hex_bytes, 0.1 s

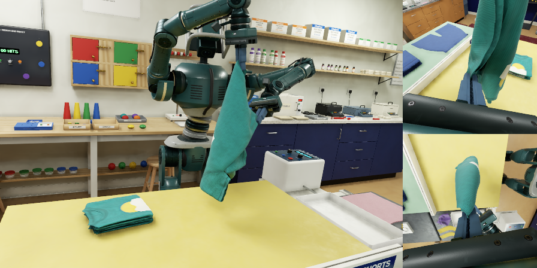R 135 -1 1004, 15 99 8, -53 1 85, 3. L 219 184 1038, -41 52 -75, -76 27 60, 2. Base. Camera 1368, 2 23 97, 100 -8 0

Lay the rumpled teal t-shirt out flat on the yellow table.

80B8067FF7D183574AFED80D7EA7BB7F17DE7D4FFF800800800
